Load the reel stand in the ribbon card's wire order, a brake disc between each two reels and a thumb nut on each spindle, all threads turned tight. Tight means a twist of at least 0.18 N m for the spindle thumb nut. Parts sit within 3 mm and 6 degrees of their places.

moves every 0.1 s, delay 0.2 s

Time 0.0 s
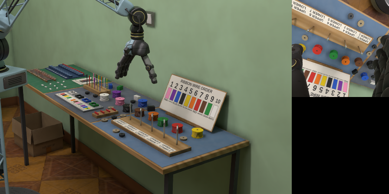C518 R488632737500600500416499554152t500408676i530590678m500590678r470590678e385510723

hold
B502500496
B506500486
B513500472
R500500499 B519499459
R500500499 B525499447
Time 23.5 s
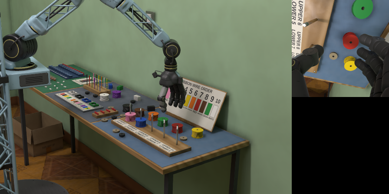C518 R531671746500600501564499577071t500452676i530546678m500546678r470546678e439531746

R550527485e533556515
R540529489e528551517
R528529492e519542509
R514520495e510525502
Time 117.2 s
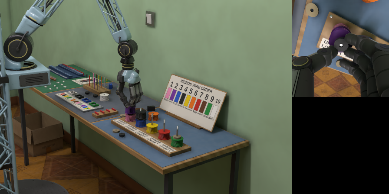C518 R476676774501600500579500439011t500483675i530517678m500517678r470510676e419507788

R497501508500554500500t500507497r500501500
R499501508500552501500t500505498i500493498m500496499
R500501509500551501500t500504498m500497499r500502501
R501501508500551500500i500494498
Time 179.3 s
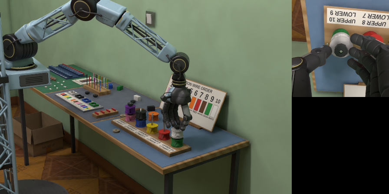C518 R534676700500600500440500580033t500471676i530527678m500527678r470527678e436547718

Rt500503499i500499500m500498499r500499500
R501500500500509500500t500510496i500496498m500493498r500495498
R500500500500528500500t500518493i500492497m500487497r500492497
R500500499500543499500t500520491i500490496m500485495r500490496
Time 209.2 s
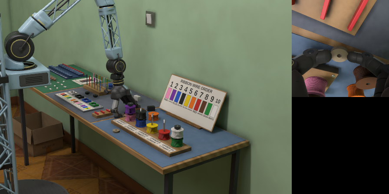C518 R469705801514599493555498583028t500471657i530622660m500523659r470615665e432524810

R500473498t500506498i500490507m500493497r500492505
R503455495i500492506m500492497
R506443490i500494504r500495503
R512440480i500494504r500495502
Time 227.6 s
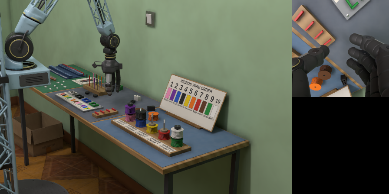C518 R449676829501600500512500599039t500465676i530527678m500527678r470527677e410501799

R473506541500489500500t500503499i500499500m500499500r500498500
R473505540501489500500t500501500i500501500m500501500r500500501e491504528
R474505540501489500500t500502500i500499500m500499500r500500501
R474505540500489500500t500504500i500498500m500498500r500499500
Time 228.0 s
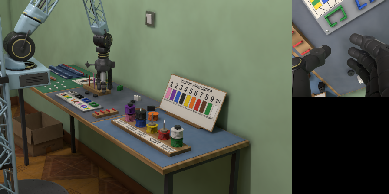C518 R438678846500600500495500600035t500468676i530527678m500527678r470527678e407503810

R474505541500490501500t500501500i500501500m500501500r500500499
R474505541500491501500i500501500
R474506541501491500500r500501500
R473506541501492500500
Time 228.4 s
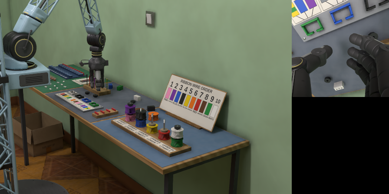C518 R428680861500600500482500598032t500471676i530526678m500526678r470526678e402505822

R474506540501493500500
R475507540500494500500
R474507540500495500500
R475508538
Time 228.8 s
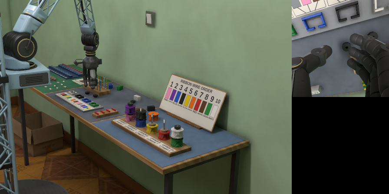C518 R416683880500600500469500595034t500470676i530527678m500528678r470527678e398508834

R478509534501498500500
R483510526
R488510518
R494506508
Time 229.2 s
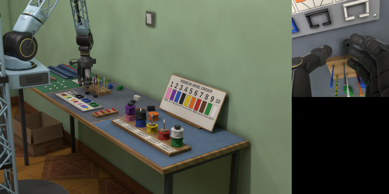C518 R406687896500600500465500594034t500470676i530527678m500528678r470528678e393513845

R499502502
hold
hold
R500510500
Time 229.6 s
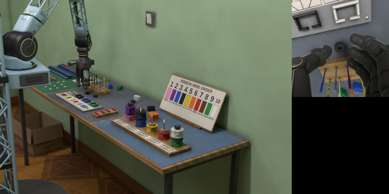C518 R404689899500600500465500594034t500470676i530527678m500528678r470528678e392515850

R500519500
R500523500
R499521500
R500515499
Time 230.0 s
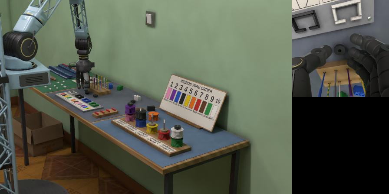C518 R404695899500600500465500594034t500470676i530527678m500528678r470528678e393518852

R501510499
hold
hold
hold
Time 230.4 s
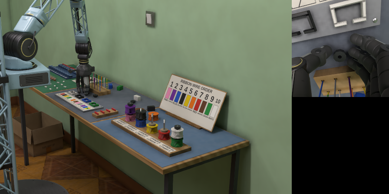C518 R404700899500600500465500594034t500470675i530527678m500528678r470528678e394523857

R499501500500501500500t500501500i500499500m500499500r500498500
Rt500504500i500495500m500495500r500495500
R500500500t500508500i500492500m500492500r500492500
Rt500511500i500489500m500489500r500490500
Rt500510500i500495500m500495500r500495500
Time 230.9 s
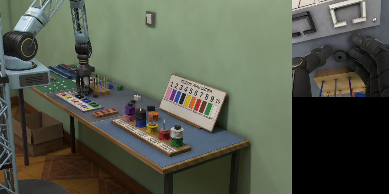C518 R404700899500600500466500594032t500471675i530526678m500527678r470526678e393523857

Rt500504500i500495500m500495500r500495500
Rt500500499i500500499m500499500r500499500
Rt500503498i500498499m500496498r500497498
Rt500507497i500497499m500495498r500496498
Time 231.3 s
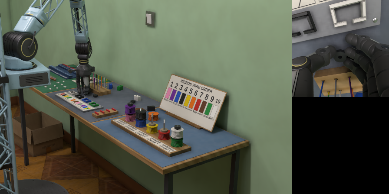C518 R404700899500600500466500594017t500479676i530518678m500520678r470519678e394523857

Rt500509497
hold
R500498499m500495498r500496499
R504490493i500498500m500494498r500495499
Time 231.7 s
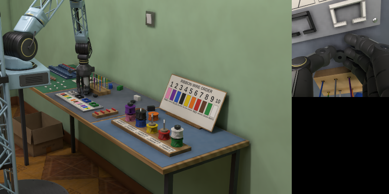C518 R404700899500600500466500594015t500480675i530515677m500518678r470517677e394523857

R510480484
R520474468500499500500t500504499i500499500m500495499
R528475454t500503499i500501500m500496499r500496499
R532479448500495501500
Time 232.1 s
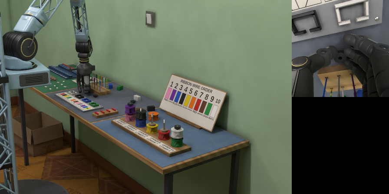C518 R405696896500600500466500594013t500482675i530513677m500518677r470517678e394519853

R533483448500491501500t500505499i500500499m500496499r500495499e518483456
R532487450499489500500t500506498m500495499r500495498e516487459
R529489452499488500500i500499500e517489460
R529490454499487500500t500507497i500499500m500494498r500494498e518491460
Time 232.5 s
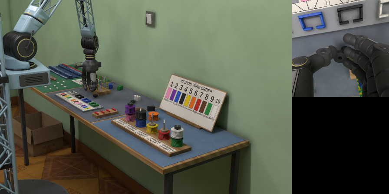C518 R416688879500600501461499592013t500481675i530514677m500517678r470517678e401510834

R528491455500487500500
R526492458500486500500
R526492458499486500500
R526492459499486499500
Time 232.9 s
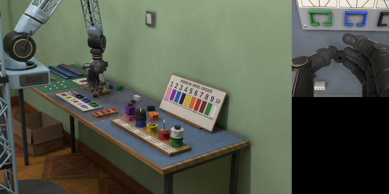C518 R430683857500600501443499582012t500482675i530513676m500517678r470517678e409506817

R525492460500486499500
R524492460500485500500
R525492460499485500500
R525492461499485500500
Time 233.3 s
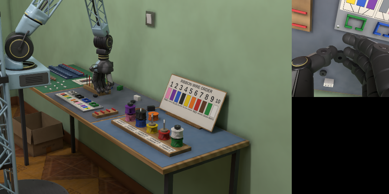C518 R440680841500600500429500570012t500482675i530512676m500517678r470517678e413504800

R525491461499485500500
R525492459500485500500
R525492458500484500500
R526492457500484500500
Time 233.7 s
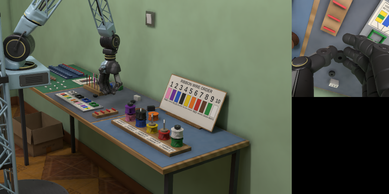C518 R450676825500600500415500553012t500482675i530512676m500517678r470517678e416504782

R527491456499484500500
R528491455499484499500
R530490453500484499500
R530490450500485500500
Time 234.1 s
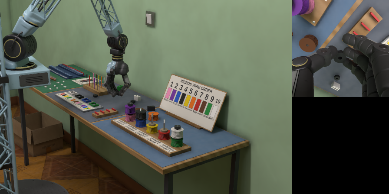C518 R462672805499600500404499529012t500482675i530512676m500517678r470517678e416505764

R533490446500485500500
R535490444499486500500
R535490443499489500500
R533493446500492499500
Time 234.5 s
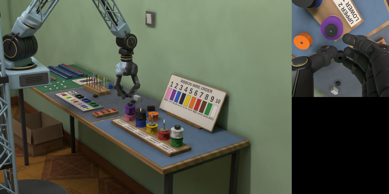C518 R476668784500600500400500506012t500482675i530512676m500517678r470517678e415508746

R527499456500496499500
R519503469
R510504485
Rt500503500i500501501m500496499r500495499
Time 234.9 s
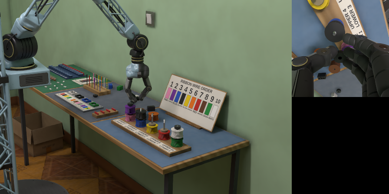C518 R489665762500600501400500494012t500482675i530512676m500517678r470517678e414513731

Rr500495498
hold
R501501499
R502507493500500502500
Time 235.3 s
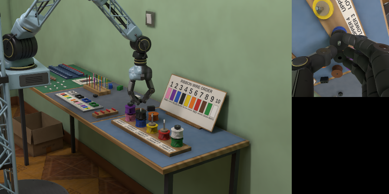C518 R492666758500600500400500494012t500481675i530513677m500517678r470516678e415515729

R503513488501500503500
R502515491
R500511497
R499508501t500506498r500497499
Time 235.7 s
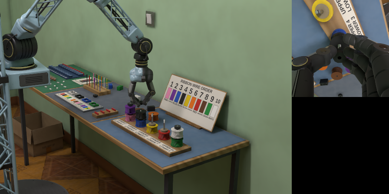C518 R492668756498600500400499494013t500480676i530514677m500516678r470516678e417518727

R500507501
hold
R500502500t500506498r500495499
Rt500504499r500496499
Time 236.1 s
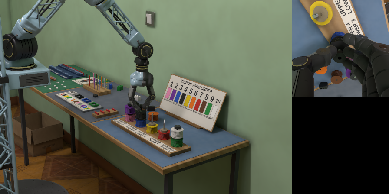C518 R493673755498600501400498494012t500481676i530514677m500516678r470516678e419520726

hold
Rt500504498
R500502500499500498500
R500505500
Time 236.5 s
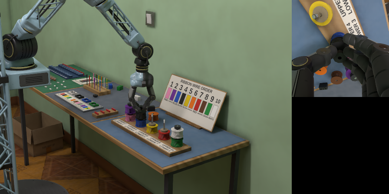C518 R493674755498600501400498494012t500481676i530514677m500516678r470517678e419520726

R500506501499500498500
R499505501500504499500t500506498i500499499r500495498
R497501501500523499500t500507498m500496498
R495500502500542500500t500508497i500498499m500495498r500494498
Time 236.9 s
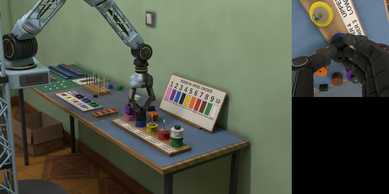C518 R493676755500600500400500494012t500481675i530514677m500516678r470517678e420520727

R494500504500550500500t500510496i500498499m500495498r500493498
R494500505500552500500t500511496m500494498
R495500506500552500500i500498500
R496499507500552500500
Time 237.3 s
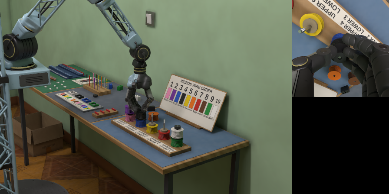C518 R491676755500600500409500542011t500481675i530512676m500516678r470516678e420517734

R497500507500552500500i500499500
R499500508500553500500
R500500509500554500500
R502500509500554500500t500509496i500501500m500495498
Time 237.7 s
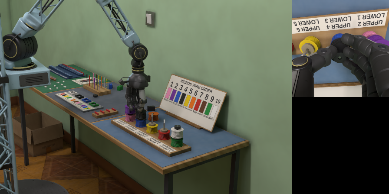C518 R489676757500600500463500593011t500482675i530510676m500516678r470516678e421513747

R503500508500554500500r500494498
R504500508500555500500t500508497
R506500507500556500500t500510496
R507500506500557500500
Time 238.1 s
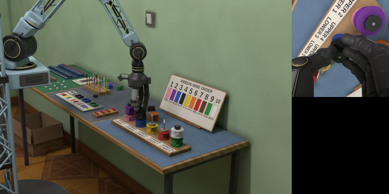C518 R489676760500600500540500592011t500481675i530511676m500516677r470516678e423511759

R507500504500557500500
R508500503500556500500t500511496i500499500r500493498
R508500501500556500500
R507500500500556500500
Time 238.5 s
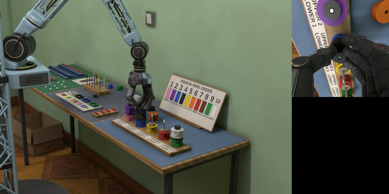C518 R491676762500600500595500533011t500481675i530511676m500515677r470516678e425511772

R507500498500555500500t500510496r500493497
R506500497500554500500
R505500496500554500500t500508497i500501500
R504500495500554500500
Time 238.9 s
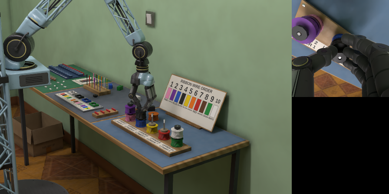C518 R494676762500600500589500454010t500482675i530510676m500516677r470516678e428514783

R502500494500554500500
R501500494501554500500t500509496
R499500494500554500500
R498500494500554500500i500499500m500494498r500491497
